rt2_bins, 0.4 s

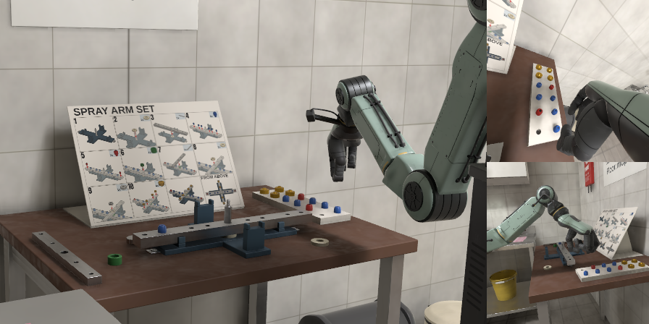R 644 94 100, 0 0 -100, 97 -23 0, 12, tips 22 34 129, 23 79 130, 8 52 89, -14 48 79. Base. Camera -1057 664 487, 96 -19 -19, -19 -98 3

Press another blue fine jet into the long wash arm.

0 133 117 105 129 128 123 227 128 128 128 128 128 128 128 128 128 128 128 128 128 128 128
